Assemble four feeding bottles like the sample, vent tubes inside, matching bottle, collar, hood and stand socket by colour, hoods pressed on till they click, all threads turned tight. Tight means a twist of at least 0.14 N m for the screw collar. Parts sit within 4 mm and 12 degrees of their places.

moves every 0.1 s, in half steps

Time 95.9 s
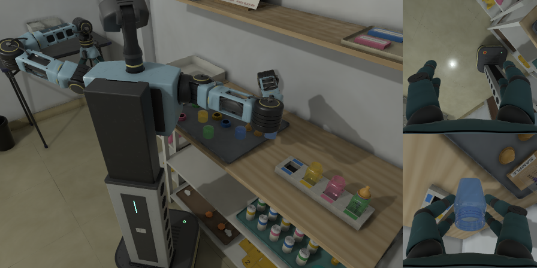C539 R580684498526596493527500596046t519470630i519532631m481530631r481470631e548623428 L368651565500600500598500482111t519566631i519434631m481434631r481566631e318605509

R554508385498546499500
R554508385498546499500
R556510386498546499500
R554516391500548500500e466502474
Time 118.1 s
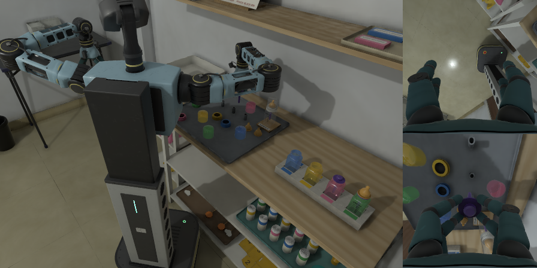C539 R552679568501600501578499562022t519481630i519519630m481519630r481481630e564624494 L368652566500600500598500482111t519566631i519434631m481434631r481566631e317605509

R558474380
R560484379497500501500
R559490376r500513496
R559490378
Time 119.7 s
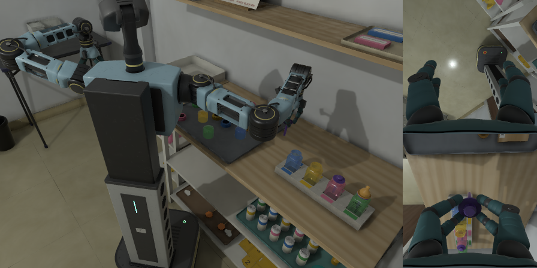C539 R592671486500600501578500562022t519481630i519519630m481519630r481481630e547629427 L368651565500600500598500482111t519566631i519434631m481434631r481566631e317605509

R560490379
R560490379
R559490378
R559492378e483496486
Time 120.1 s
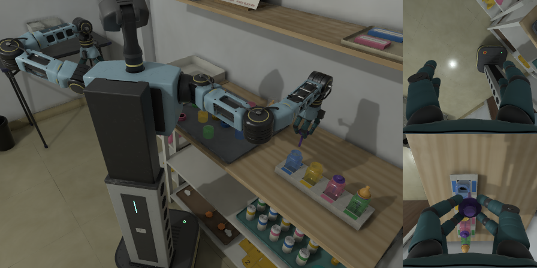C539 R602670465499600501578500562022t519481630i519519630m481519630r481481630e541627422 L368651565500600500598500482111t519566631i519434631m481434631r481566631e317605509

R558494380e492498493
R554498387
R542506409
R529512436
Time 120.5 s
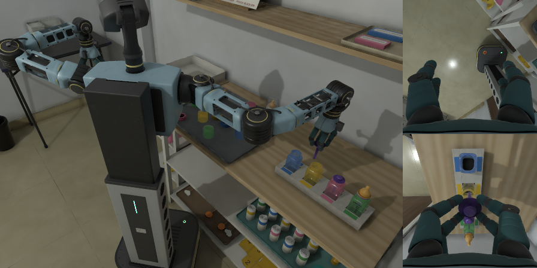C539 R611670447499600501578500563022t519481630i519519630m481519630r481481630e540627421 L368651565500600500598500482111t519566631i519434631m481434631r481566631e317605509

R516512465
R507506485
Rt499503499i501491497m501493498r501508497
Ri501491497m501493498r501508497
Ri501491497m501493498r501508497
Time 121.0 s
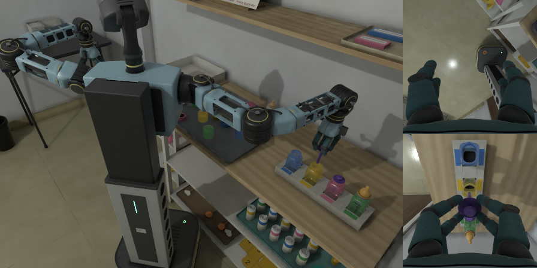C539 R612671444500600500578500562023t518480630i519519630m481519630r481481630e540627421 L368651565500600500598500482111t519566631i519434631m481434631r481566631e317605509

Ri501491497m501493498r501509497
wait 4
R497516503
R497536503
R497566503
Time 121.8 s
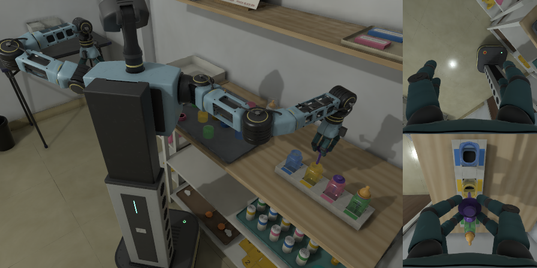C539 R612673445500600500578500563023t518480630i519519630m481520630r481481630e540628421 L368651565500600500598500482111t519566631i519434631m481434631r481566631e318605509

R497584501
R498588499t500505499i501490496m501491497r501510497
R498576499t500506499i501488496m501490497r501512496
R500556500t500508498i501486495m501488496r501514495
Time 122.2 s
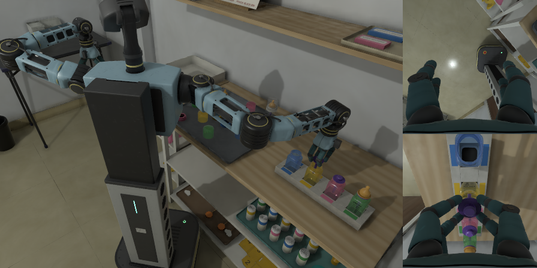C539 R612688445500600500578500562023t518480630i519519630m481519630r481481630e539632421 L368651565500600500598500482111t519566631i519434631m481434631r481566631e318605509

R500540500i501487495m501488496r501514495
R498522499i501487495m501489496r501514495
R498510499t500504499i501492497m501494498r501508497
Ri501491497m501493498r501509498
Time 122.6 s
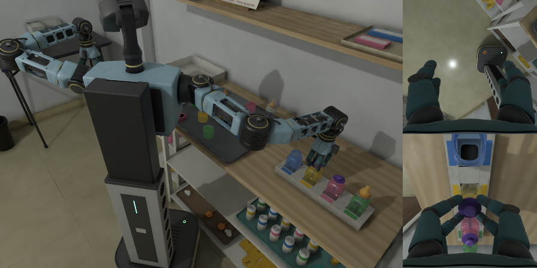C539 R612692445500600500578500562022t519481630i519519630m481519630r481481630e540633421 L368651565500600500598500482111t519566631i519434631m481434631r481566631e317605509

Rt500505499i501489496m501490497r501510497
Rt499506498i501487495m501488496r501512496
Rt500505499i501489497m501491497r501510497
Rt500502499i500497499m500497499r500503499
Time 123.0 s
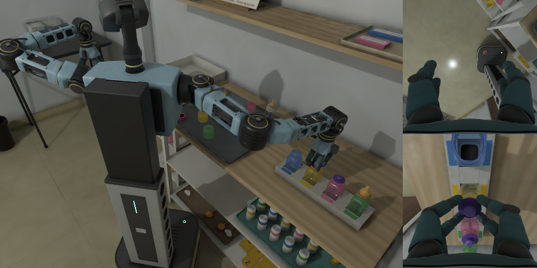C539 R612693445500600500578500562022t519481630i519519630m481519630r481481630e539633421 L368652565500600500598500482111t519566631i519434631m481434631r481566631e317605509

Rt500499500i500502500m500502500r500499500
Rt500497500i500504500m500504500r500497500
Rt500495500i500505500m500505500r500495500
Rt500492501i500507501m500508501r500492501
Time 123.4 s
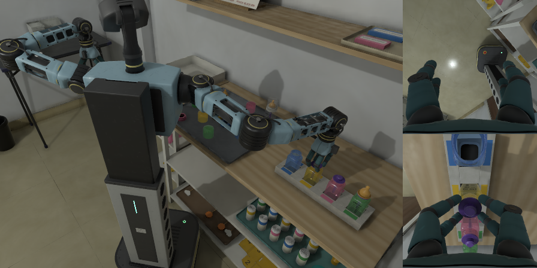C539 R612693445500600500578500562029t519478630i519523630m481523630r481478630e539634421 L368651565500600500598500482111t519566631i519434631m481434631r481566631e317605509

Rt500493501i500507501m500507501r500491501
Ri500504501m500504501r500494501
R497494501r500498500
R497478501i500501500r500500501
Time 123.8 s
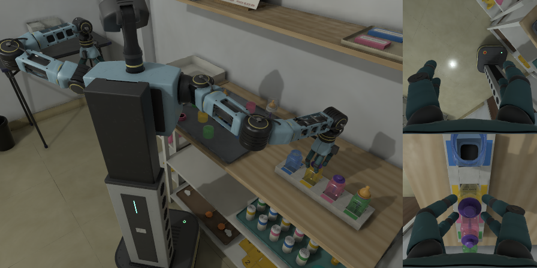C539 R612693445500600500578500562041t519471631i519528631m481529631r481471631e539634421 L368651565500600500598500482111t519566631i519434631m481434631r481566631e318605509

R497456503t500505500i500495500m500495500r500504500
R493428515500498500500e497484497
R483414534t500505500i500495500m500495500r500505500
R468428567500496500500t500501500i500499500m500499500r500501500
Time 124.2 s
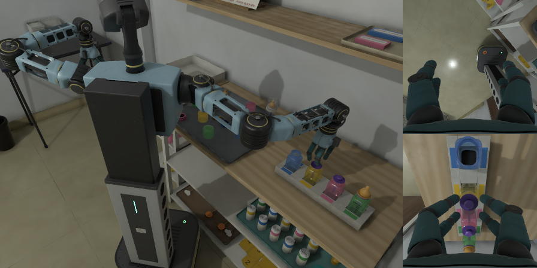C539 R611683447500600500578500563033t519475631i519524631m481525631r481474631e539631421 L368651565500600500598500482111t519566631i519434631m481434631r481566631e318605509

R455458595500496500500t500504499i500494499m500494499r500506499
R446494615500494500500t500501500i500499500m500498500r500502500
R442516620499494502500t500504499i500494499m500494499r500506499
R441526622t500500501i500501500m500501500r500500501e520514517
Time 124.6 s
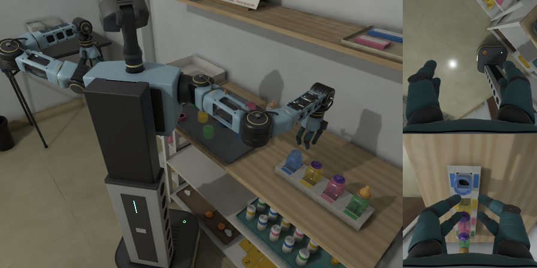C539 R603679464501600499576500565027t519478631i519521631m481521631r481478630e540630421 L368651565500600500598500482111t519566631i519434631m481434631r481566631e318605509

R442530620501496503500
R441530622502494501500
R441532622t500499500
R441532622502494501500
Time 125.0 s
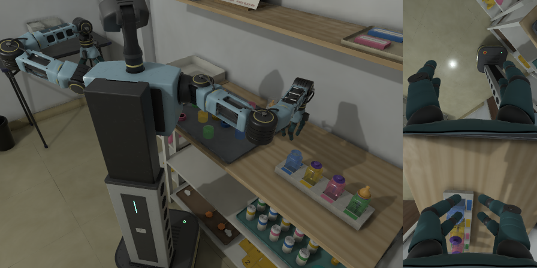C539 R594684485501600499574500567028t519478632i519522631m481522631r481477631e546631426 L368651565500600500598500482111t519566631i519434631m481434631r481566631e318605509

R441532622e548502553
R442532620502494501500e550502560
R442532620e550502567
R440534619502494501500e551498577
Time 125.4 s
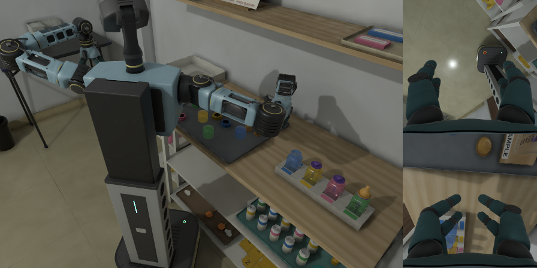C539 R584690506500600499572500569029t519477631i519522631m481522631r481477631e554631436 L368651565500600500598500482111t519566631i519434631m481434631r481566631e318606509

R441538617e549494588
R445548610502494501500e544492590
R451558598
R465562569502496501500
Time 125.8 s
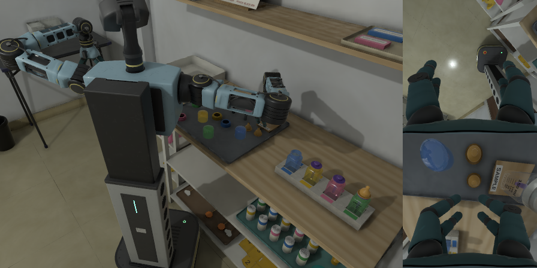C539 R575698525500600499570501571029t519477631i519522631m481522631r481477631e562630451 L368652566500600500598500482111t519566631i519434631m481434631r481566631e317605509

R478556541502496501500
R491538516
hold
hold
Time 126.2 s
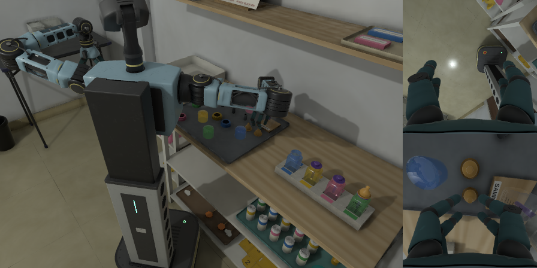C539 R572705531500600499569501573029t519477631i519522631m481522631r481477631e564629458 L368652566500600500598500482111t519566631i519434631m481434631r481566631e317605509

R498500499
hold
R498502499
R501512498
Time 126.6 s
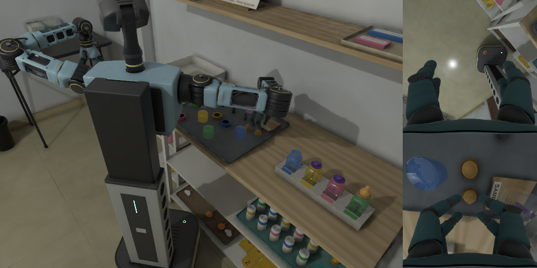C539 R572706531500600500569500573029t519477631i519522631m481522631r481477631e564629458 L368652566500600500598500482111t519566631i519434631m481434631r481566631e317605509

R501524498
R501542498
R499554497
R499554497
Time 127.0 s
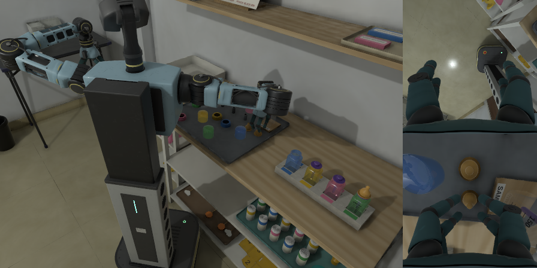C539 R572712531500600499569501573029t519477631i519522631m481522631r481477631e565629460 L368651565500600500598500482111t519566631i519434631m481434631r481566631e317605509

R499544497
R499528497
R499516497
hold
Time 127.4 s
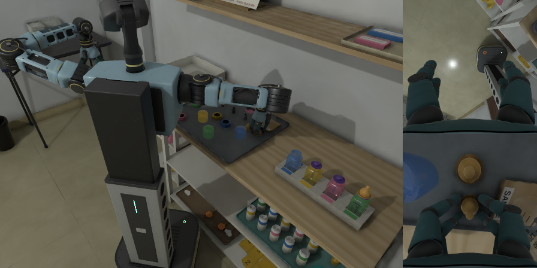C539 R572718531500600499569500573029t519477631i519522631m481522631r481477631e565629462 L368652566500600500598500482111t519566631i519434631m481434631r481566631e317605509

R498502499
hold
Rt500505500i500496501m500496501r500506500
hold
Rt500506500i500496500m500496500r500506500
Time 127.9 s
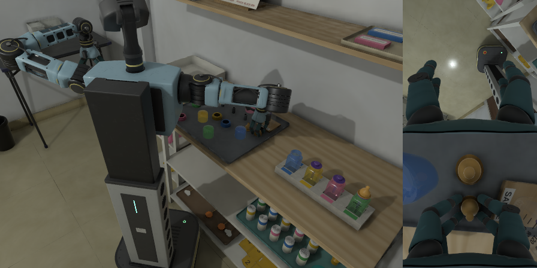C539 R572719531500600500569500573023t519481631i519520631m481520631r481481631e565629463 L368652566500600500598500482111t519566631i519434631m481434631r481566631e317605509

Rt500506500i500494500m500494500r500506500
Rt500501499i500497499m500498499r500502499
Rt500504499i500492498m500492498r500507498
Rt500502500i500497500m500497500r500501500
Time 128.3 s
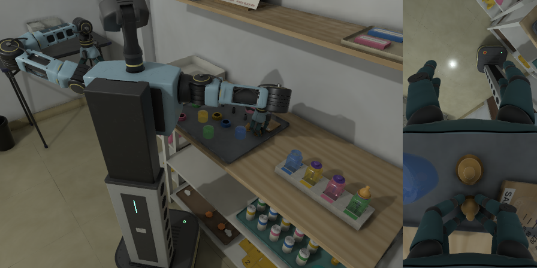C539 R572719531500600500569500573014t519485631i519515631m481516631r481486631e565629463 L368651566500600500598500482111t519566631i519434631m481434631r481566631e317605509

Rt500503500i500496499m500496499r500505499
Rt500505499i500493498m500493498r500509497
Ri500493497m500493497
hold
Rt499504498i500494497
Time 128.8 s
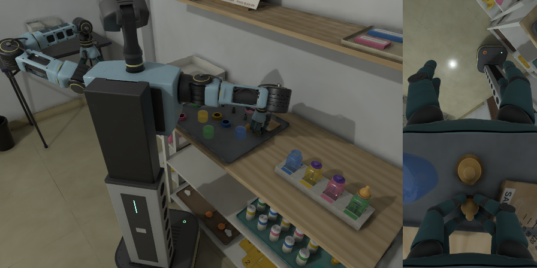C539 R572719531500600500569500573011t519487631i519514631m481515631r481486631e565629463 L368652566500600500598500482111t519566631i519434631m481434631r481566631e317605509

R501496498t499502499i500497499m500497499r500505498
R504480493
R511462485i500496499m500496499
R532448460
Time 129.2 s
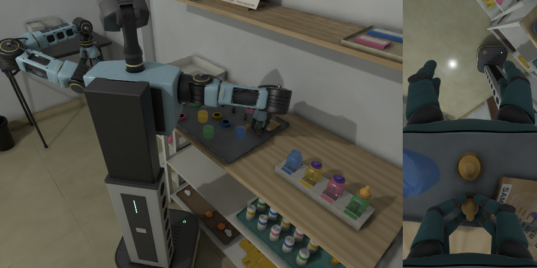C539 R574715529500600500569500573011t519487631i519514631m481515631r481487631e565629461 L368652566500600500598500482111t519566631i519434631m481434631r481566631e317605509

R555444434i500495498m500495498r500505498e478506426
R573448410t500503499r500506498
R581454400i500494498m500494498r500507498
R583460394
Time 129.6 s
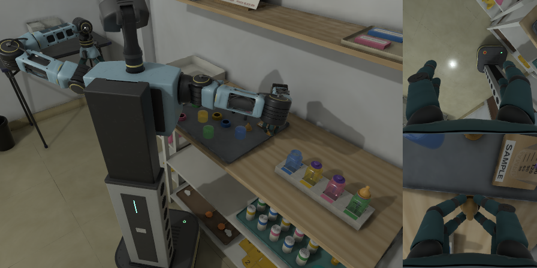C539 R586706515500600500569500573010t519487631i519514630m481514630r481487631e561630447 L368651565500600500598500482111t519566631i519434631m481434631r481566631e317606509

R581462392i500494498m500494498
R580462391e466506443
R578460389
R573460387
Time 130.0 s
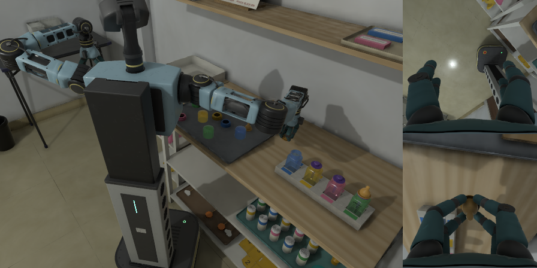C539 R599699496500600500569500573010t519487631i519513630m481514630r481488631e555631437 L368651565500600500598500482111t519566631i519434631m481434631r481566631e317605509

R569460384
R564462382
R562462379
R557462378
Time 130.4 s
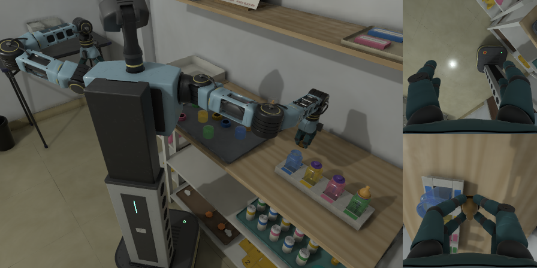C539 R611693476499600500569500573010t519487631i519513630m481514630r481488631e550630431 L368651565500600500598500482111t519566631i519434631m481434631r481566631e317605509

R553460376e482494479
R549460375e486500485
R547460374e492496491
R544462371
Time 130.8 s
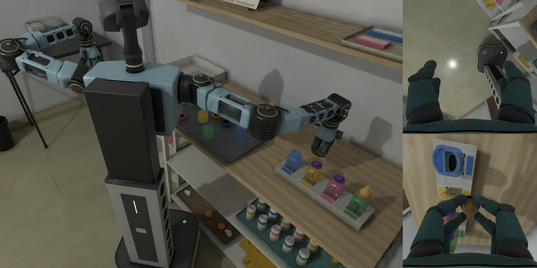C539 R619686454499600501569500573009t519487631i519513630m481514630r481488631e548629428 L368651565500600500598500482111t519566631i519434631m481434631r481566631e317605509

R540462370
R537466373
R533470380
R526484401i500496498m500495498r500505498
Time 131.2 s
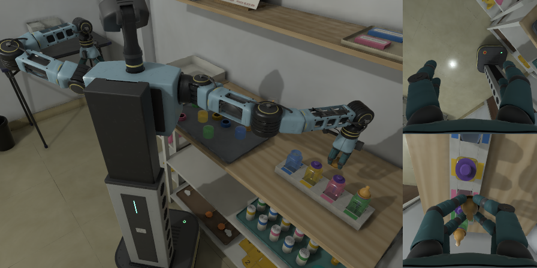C539 R625681433499600501569500573009t519487631i519513630m481514630r481488631e549627429 L368651565500600500598500482111t519566631i519434631m481434631r481566631e317605509

R519496428
R511504459
hold
Ri500495499m500494498r500506498
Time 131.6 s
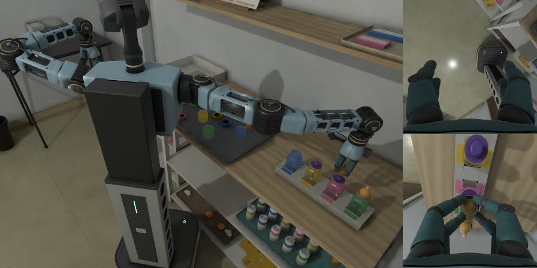C539 R627681426500600500569500573009t519487631i519513630m481514630r481488631e551627432 L368651565500600500598500482111t519566631i519434631m481434631r481566631e317605509

Ri500495498r500506497
hold
R498500499
R498510499
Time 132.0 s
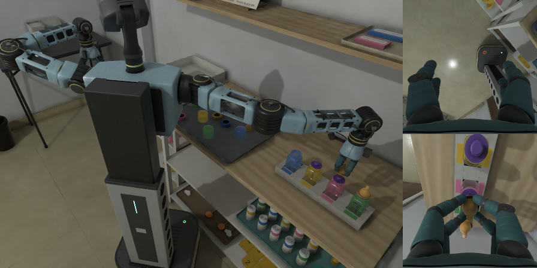C539 R627681426500600500569500573009t519487631i519513630m481514630r481488630e551627432 L368651565500600500598500482111t519566631i519434631m481434631r481566631e317605509

R498522499
R498534499
R498538499
R498534499
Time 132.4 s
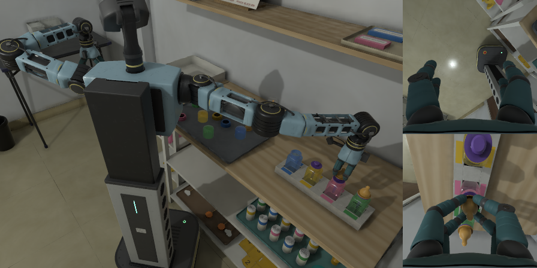C539 R627687426500600500569500573009t519487631i519513630m481514630r481488630e551629432 L368651565500600500598500482111t519566631i519434631m481434631r481566631e317605509

R498528499
hold
hold
R500502500
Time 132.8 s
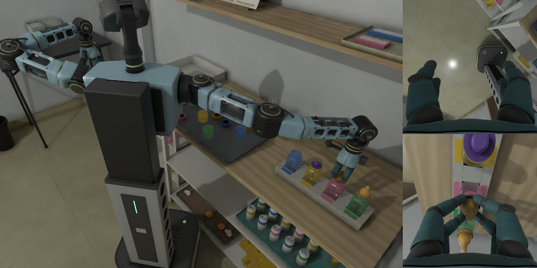C539 R627690426500600500569500573011t519487631i519513630m481514631r481488630e551630432 L368651565500600500598500482111t519566631i519434631m481434631r481566631e317605509

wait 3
Rt499501499i500497499m500497499r500503499
Rt499495500i500504500m500503500r500496500
Rt499491501i500508501m500508501r500491501
Rt499491501i500509501m500509501r500490501
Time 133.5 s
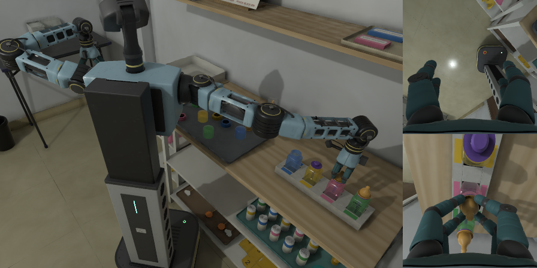C539 R627690426500600500569500573018t519483631i519517630m481516631r481484631e551630432 L368651565500600500598500482111t519566631i519434631m481434631r481566631e317605509

Rt500495500m500506500
Rm500503500r500496500
Ri500501500r500499500
R498496499
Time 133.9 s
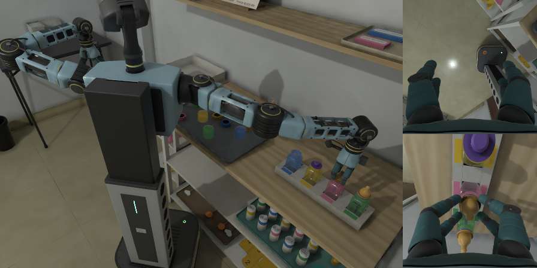C539 R627690426500600500569500573029t519478631i519523631m481522631r481477631e551630432 L368651565500600500598500482111t519566631i519434631m481434631r481566631e317605509

R498476499
R497452501
R492422510501504498500
R483406526500510500500
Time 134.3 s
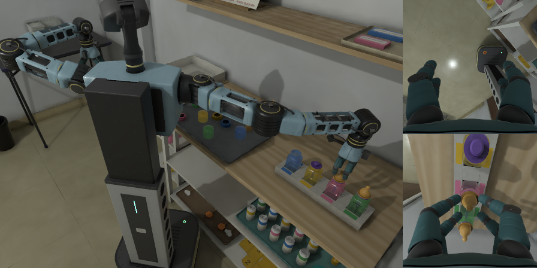C539 R627681427500600500570500572029t519478631i519523631m481522631r481477631e550628431 L368651565500600500598500482111t519566631i519434631m481434631r481566631e317605509

R464422558500518500500
R446454588500524500500
R433490609502526501500
R431514616502528501500
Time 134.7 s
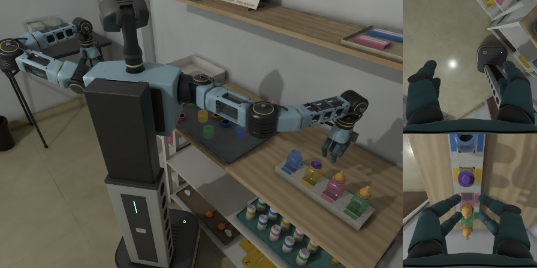C539 R618674441501600499579500562029t519478631i519523631m481522631r481477631e545624425 L368651565500600500598500482111t519566631i519434631m481434631r481566631e317605509

R430528618502528501500
R430532618502528501500
R429534620503528503500
R428534618503528503500
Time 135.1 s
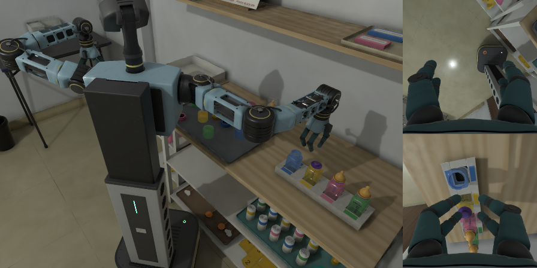C539 R607679461501600499588500548029t519478631i519523631m481522631r481477631e541626422 L368651565500600500598500482111t519566631i519434631m481434631r481566631e317605509

R430534618503528503500
R428534618502528501500
R430534618502528501500e524512523
R428534618502528501500
